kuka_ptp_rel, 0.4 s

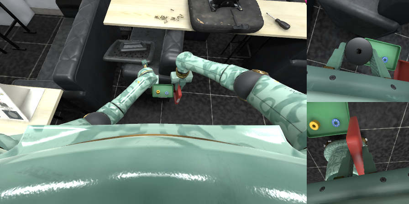R joints 53 15 -81 53 89 -87 -120, 456 -154 745, -16 -3 -99, 9 -100 2, 19. L joints 24 -6 -37 62 9 -72 61, 501 29 752, 46 1 -89, -1 -100 -2, 49. Torso joints 406. Base. Head 0 69. Camera 101 0 1417, 36 0 -93, 0 -100 0

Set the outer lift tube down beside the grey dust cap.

R: PTP_REL {A1 -1.47, A2 -1.72, A3 2.22, A4 -3.38, A5 -1.09, A6 -0.34, A7 -2.08}
R: GRIP(0.0)
L: PTP_REL {A1 0.36, A2 -0.26, A3 -0.41, A4 -2.45, A5 0.17, A6 1.38, A7 -0.03}
L: GRIP(39.1)
SET_torso({t1 35.3})
